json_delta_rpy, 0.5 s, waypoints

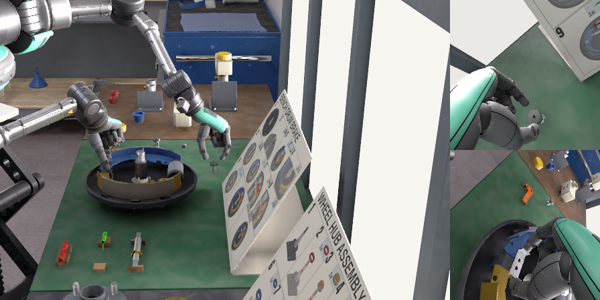R 406 64 104, 21 11 -97, -49 87 -1, 26, tips 15 19 124, 15 75 125, 6 45 62, -10 42 56, -22 41 51. L 562 334 48, -1 -1 -100, -88 -48 2, 16, tips 15 -25 124, 15 -69 125, 6 -43 74, -10 -40 66, -22 -39 60. Base. Camera 1338 -1214 800, -40 83 -39, 90 44 2

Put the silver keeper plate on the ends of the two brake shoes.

{"right": {"position": {"x": 0.1, "y": 0.2, "z": -9.3}, "rotation": {"roll": -0.1, "pitch": 0.3, "yaw": 0.0}, "grip": 0.11, "thumb": {"thumb_x": 0.4, "thumb_y": 11.6, "thumb_z": -1.8}, "index": {"index_x": 1.1, "index_y": -10.9, "index_z": -1.9}, "middle": {"middle_x": 0.0, "middle_y": 0.0, "middle_z": -0.1}, "ring": {"ring_x": -0.2, "ring_y": 0.3, "ring_z": -0.4}, "little": {"little_x": 0.6, "little_y": -0.8, "little_z": 0.3}}, "left": {"position": {"x": -0.1, "y": -0.1, "z": 0.1}, "thumb": {"thumb_x": 0.1, "thumb_y": 0.7, "thumb_z": 0.4}, "index": {"index_x": -0.1, "index_y": 0.1, "index_z": 0.3}, "middle": {"middle_x": 0.0, "middle_y": 0.0, "middle_z": 0.1}, "ring": {"ring_x": -0.1, "ring_y": 0.0, "ring_z": -0.7}, "little": {"little_x": 0.5, "little_y": 0.6, "little_z": -0.6}}, "base": {"forward": 0.0, "left": 0.1, "turn_left": 0.0}}
